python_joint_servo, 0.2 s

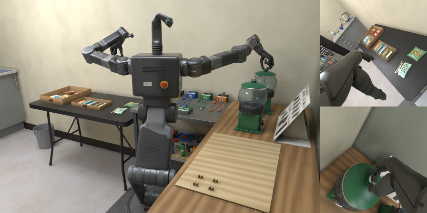R joints 106 56 -97 38 54 -94 77, 477 -700 335, -1 0 -100, -18 -98 1, 21, tips 13 28 124, 24 64 125, 7 64 125, -9 40 59, -21 40 53. L joints 108 68 -79 106 65 -115 82, 429 429 403, 0 0 -100, -54 -84 0, 96, tips 15 12 123, 24 -104 125, 6 -106 125, -10 -40 66, -21 -39 60. Torso joints 388. Base. Camera -1524 -365 718, 92 22 -33, 22 -98 -2
right.servo_j([1.856, 0.975, -1.698, 0.671, 0.937, -1.645, 1.347])
right.gripper.move(0.021)
right.move_thumb(0.013, 0.028, 0.124)
right.move_index(0.024, 0.064, 0.125)
right.move_middle(0.007, 0.064, 0.125)
right.move_ring(-0.009, 0.040, 0.059)
right.move_little(-0.021, 0.040, 0.053)
left.servo_j([1.893, 1.185, -1.377, 1.855, 1.126, -2.010, 1.427])
left.gripper.move(0.096)
left.move_thumb(0.015, 0.012, 0.123)
left.move_index(0.024, -0.104, 0.125)
left.move_middle(0.006, -0.106, 0.125)
left.move_ring(-0.010, -0.040, 0.066)
left.move_little(-0.021, -0.039, 0.060)
torso.move(0.388)
base.move(0.000, 0.000, 0.000)

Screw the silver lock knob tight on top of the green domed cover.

right.servo_j([1.855, 0.959, -1.698, 0.647, 0.931, -1.660, 1.366])
right.gripper.move(0.006)
right.move_thumb(0.017, 0.050, 0.117)
right.move_index(0.022, 0.053, 0.122)
right.move_middle(0.006, 0.054, 0.121)
right.move_ring(-0.009, 0.041, 0.058)
left.servo_j([1.893, 1.188, -1.376, 1.858, 1.127, -2.011, 1.428])
left.move_index(0.024, -0.106, 0.124)
left.move_ring(-0.010, -0.041, 0.065)
